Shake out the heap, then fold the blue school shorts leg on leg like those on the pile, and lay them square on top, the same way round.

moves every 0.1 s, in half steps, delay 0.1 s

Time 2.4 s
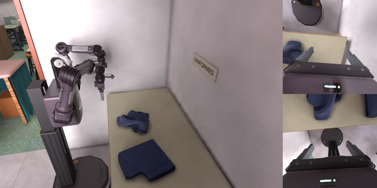C532 R424679540500600500519500402110e406599461 L407684637500600500481500598110e333612621

R497456497e499458502 L497456495e504458501
R497448497e495456503 L497446495e505454497
R499450498e497458503 L499448498e505456497
R499456496e499460504 L499456498e504458499
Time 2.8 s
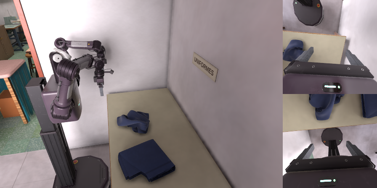C532 R424669540500600500519500402110e405592461 L407674636500600500481500598110e333605621

R499460498e501460504 L499460498e504460501
R499458498e501460502 L499458498e504460501
R499458498e499460502 L499458498e504460501
R497462497e501460502 L497460497e504460501
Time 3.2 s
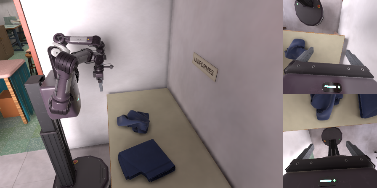C532 R424659540500600500519500402110e405581461 L407664637500600500481500598110e333593620

R497460497e501460502 L497460497e503460503
R497460497e501460502 L499458498e503460503
R499460498e501460502 L499458498e504460501
R499458498e501460504 L499458498e504458501
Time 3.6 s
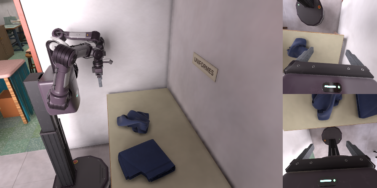C532 R424651540500600500519500402110e405574461 L407656637500600500481500598110e333587620

R499456496e501460504 L497458497e504458501
R497460495e501460502 L497460497e504460501
R497462497e501460502 L497460497e504460501
R499462498e503460505 L499460498e503460503
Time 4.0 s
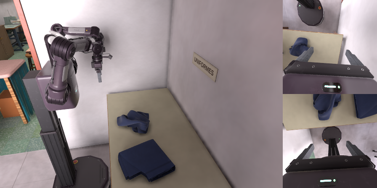C532 R424642539500600500519500402110e405565461 L407647637500600500481500598110e333578620

R499468498e507462506 L499466498e502462507
R499478498e507470504 L499478496e502472507
L499490498e503488505
hold
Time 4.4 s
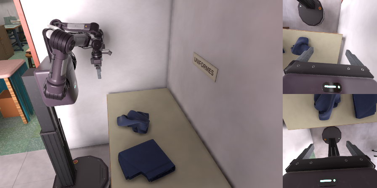C532 R424637540500600500519500402110e406556461 L407642637500600500481500598110e333570621

hold
hold
L497496495
hold
R497498497
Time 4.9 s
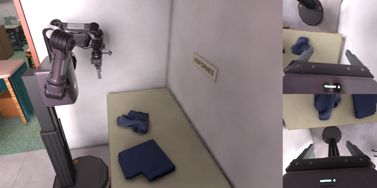C532 R424637540500600500519500402110e406557461 L407641637500600500481500598110e333570621

R496500501
R495502503501500502500
R494504507503498503500
R491506510505498504500
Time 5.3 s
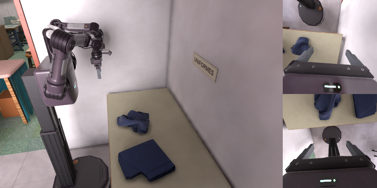C532 R423637541499600500519501402110e407557461 L407641637500600500481500598110e333570621

R489508511505498505500
R485510515507498506500e530514504
R484510520509498507500e536518504
R481510524510498509500
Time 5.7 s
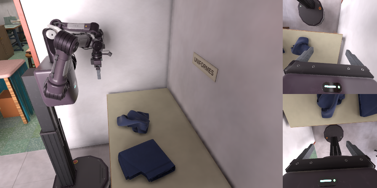C532 R421639544495600505520506402110e413560461 L407641637500600500481500598110e333570621

R480510526511498511500
R477510529511500511500e540524505
R474510532513500512500e546530507
R472508534515500515500e546534505
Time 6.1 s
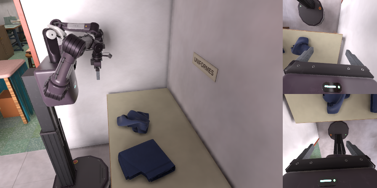C532 R418642550488599512520514403110e419563462 L407641637500600500481500598110e333570621

R469504535516502517500e547538503
R468500539517502519500e549542503
R466496540519504520500e549548503
R466492540521506522500e549554501
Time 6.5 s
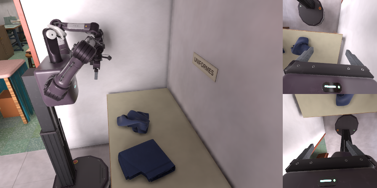C532 R411643559475594523517528405110e429572463 L407641637500600500481500598110e333570621

R468486541522508525500e549560501
R469480543522510527500e548562501
R472474542523510529500e544566500
R476468541522512531500e542574499
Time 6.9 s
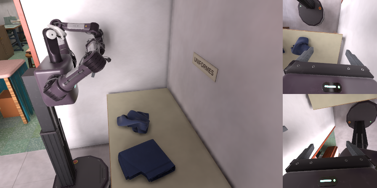C532 R405640569461583539504544410110e440584463 L407641637500600500481500598110e333570621

R482462541524516534500e538580498
R491456539523520536500e535584495
R500450535523522538500e528586495
R512448532522522539500e524592494
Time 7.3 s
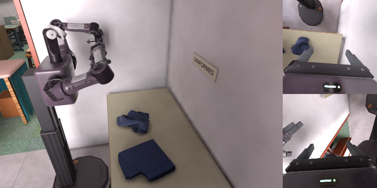C532 R401632579448563558481557420110e448601462 L407641637500600500481500598110e333570621

R523446529521524543500e519594493
R537448525521528545500e509596490
R550450520520530547500e505600489
R565452514518530549500e497596489
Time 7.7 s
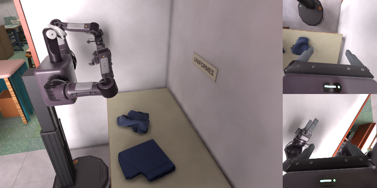C532 R407621586445534576448557437110e452621460 L407641637500600500481500598110e333570621

R579458508517532550500e489598487
R591470501516534552500e482600484
R602480491514534554500e474598482
R611492483513536556500e466592480
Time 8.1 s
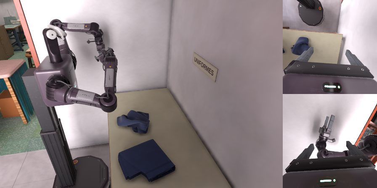C532 R425612589459504591416537460110e450643457 L407641637500600500481500598110e333570621

R620510473511536555500e460590480
R626526465509536557500e454586479
R629540455509538557500e448580479
R627556446509540557500e442576477
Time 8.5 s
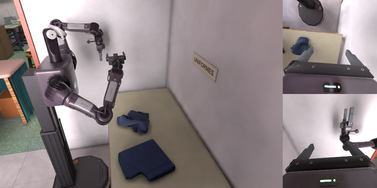C532 R452614583488485598401499488110e441663452 L407641636500600500481500598110e333570621

R624574437507540556500e438570476
R620592428505540557500e434562477
R627618424502546567500e433556485
R627636438496552574500e451544505
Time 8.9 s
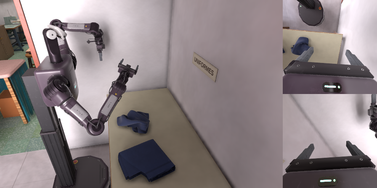C532 R480630570526483595412456516110e427678447 L407641637500600500481500598110e333570621

R608632470492548573500e482524526
R583612494490544564500e505508541
R560596507486540556500e518500549
R542586506485540552500e521494550
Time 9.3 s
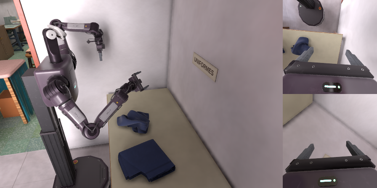C532 R506662562563515576463419546110e422685453 L407641636500600500481500598110e333570621

R529578500487540546500e522492548
R519572491489540545500e518492547
R514564479492542543500e512494545
R512558466498548543500e504498545
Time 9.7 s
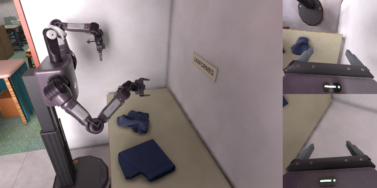C532 R513679561571546553510418557110e425684462 L407641637500600500481500598110e332570621

R510552451508554546500e494506542
R506550433516558548500
R503548422521558545500
R497548420524554542500
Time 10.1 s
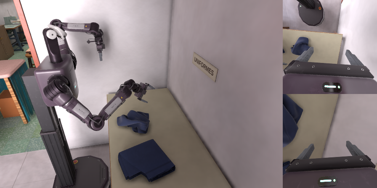C532 R515690551569566531553425541110e423686469 L407641637500600500481500598110e333570621

R492550425522550539500
R486550432517546536500
R481548436514542533500
R477548442512538530500
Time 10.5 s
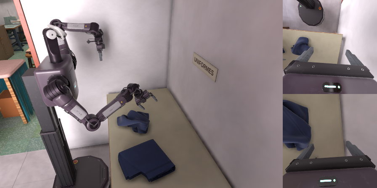C532 R513703534554583517584446498110e414691475 L407641636500600500481500598110e333570621

R475546449511534528500
R473540455509530526500
R474536459507528521500
R476530466505524518500
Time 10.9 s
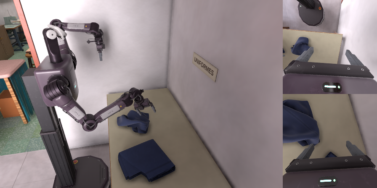C532 R508712524541590513590463475110e410693477 L407641637500600500481500598110e333570621

R479524471504518516500
R481520478504514514500
R486514484502510509500
R493508490501506504500
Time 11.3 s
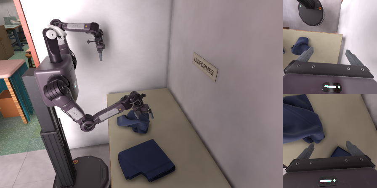C532 R503718518531594511588476460110e407694478 L407641636500600500481500598110e333570621

R495502495
hold
R498498499500500500500
R499500498
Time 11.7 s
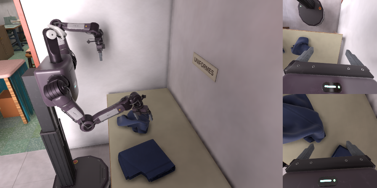C532 R503719517529595511588478457110e406694478 L407641637500600500481500598110e333570621

hold
hold
R497498497
R497496495
hold
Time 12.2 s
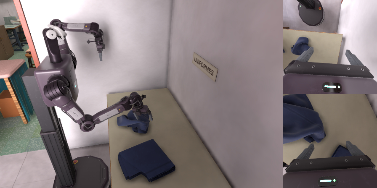C532 R502719517529595511588478457110e406694478 L407641637500600500481500598110e333570621

R497498497
hold
hold
R494514498503500503492
R488532499506500508477
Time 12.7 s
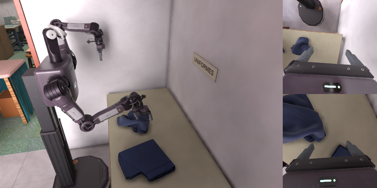C532 R502719517529595511588478457110e406694478 L407641637500600500481500598110e333570621

R483548501507502510500
R484552504509502513500
R489534501
hold
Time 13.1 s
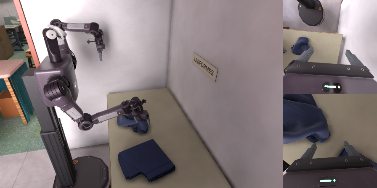C532 R499730518521596516589488456087e403695482 L407641637500600500481500598110e333570621

hold
R499498498502500501500
R496516501505500504483e511494505
R492546506507500510500
